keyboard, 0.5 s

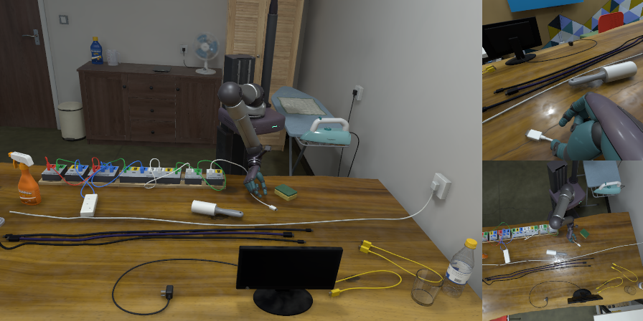R 158 848 1426, 52 72 -45, -66 0 -75, 12, tips 15 27 124, 15 66 125, 7 43 74, -10 40 65, -22 39 59. Base. Camera 1647, 3 43 90, 100 -7 0

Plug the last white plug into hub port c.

> d35 f5 s30 z3
